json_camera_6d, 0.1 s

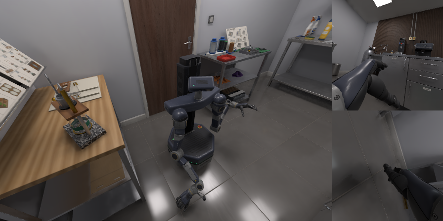R 131 793 1121, -42 59 69, -61 38 -70, 0, tips 65 95 80, 23 81 105, 5 84 111, -13 79 106, -32 69 91. L 793 18 1218, 21 78 -59, -70 54 47, 96, tips 15 12 123, 21 -106 124, 4 -106 125, -13 -107 122, -28 -104 102. Base. Camera 1385, -5 -78 -62
{"right": {"position": [0.131, 0.793, 1.121], "rotation": [0.670, 0.714, -0.202, -0.611, 0.377, -0.696], "gripper": 0.000, "thumb": [0.065, 0.095, 0.080], "index": [0.023, 0.081, 0.105], "middle": [0.005, 0.084, 0.111], "ring": [-0.013, 0.079, 0.106], "little": [-0.032, 0.069, 0.091]}, "left": {"position": [0.793, 0.018, 1.218], "rotation": [-0.682, -0.312, -0.662, -0.701, 0.539, 0.468], "gripper": 0.096, "thumb": [0.015, 0.012, 0.123], "index": [0.021, -0.106, 0.124], "middle": [0.004, -0.106, 0.125], "ring": [-0.013, -0.107, 0.122], "little": [-0.028, -0.104, 0.102]}, "base": [0.000, 0.000, 0.000]}

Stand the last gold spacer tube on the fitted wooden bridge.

{"right": {"position": [0.123, 0.795, 1.137], "rotation": [0.601, 0.722, -0.342, -0.707, 0.280, -0.650], "gripper": 0.000, "thumb": [0.065, 0.095, 0.080], "index": [0.023, 0.080, 0.105], "middle": [0.004, 0.085, 0.111], "ring": [-0.013, 0.078, 0.106], "little": [-0.032, 0.069, 0.091]}, "left": {"position": [0.793, 0.017, 1.219], "rotation": [-0.683, -0.313, -0.660, -0.701, 0.537, 0.470], "gripper": 0.096, "thumb": [0.015, 0.012, 0.123], "index": [0.021, -0.106, 0.124], "middle": [0.004, -0.106, 0.125], "ring": [-0.013, -0.107, 0.122], "little": [-0.028, -0.104, 0.102]}, "base": [0.000, 0.000, 0.000]}
